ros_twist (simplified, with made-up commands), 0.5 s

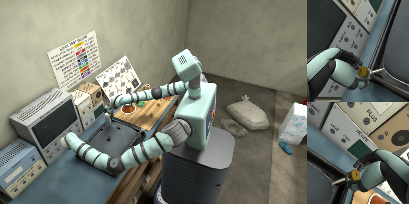R 623 28 876, 0 0 -100, 97 -22 0, 33, tips 12 17 104, 20 62 105, 5 62 106. L 641 363 876, 0 0 -100, -84 55 0, 34, tips 13 -16 105, 20 -63 106, 5 -62 105. Base. Camera -99 873 1868, 32 -71 -63, -91 -41 0

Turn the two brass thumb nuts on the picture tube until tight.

right_twist: {linear: {x: -0.004, y: -0.003, z: 0.000}, angular: {x: 0.00, y: 0.01, z: 1.89}}
right_gripper: {position: 0.033}
right_thumb: {thumb_x: 0.000, thumb_y: 0.000, thumb_z: 0.000}
right_index: {index_x: 0.000, index_y: 0.000, index_z: 0.000}
right_middle: {middle_x: 0.000, middle_y: 0.000, middle_z: 0.000}
left_twist: {linear: {x: -0.004, y: -0.001, z: -0.002}, angular: {x: 0.01, y: 0.00, z: 1.89}}
left_gripper: {position: 0.034}
left_thumb: {thumb_x: 0.000, thumb_y: 0.000, thumb_z: 0.000}
left_index: {index_x: 0.000, index_y: 0.000, index_z: 0.000}
left_middle: {middle_x: 0.000, middle_y: 0.000, middle_z: 0.000}
cmd_vel: {linear: {x: 0.000, y: 0.000}, angular: {z: 0.000}}
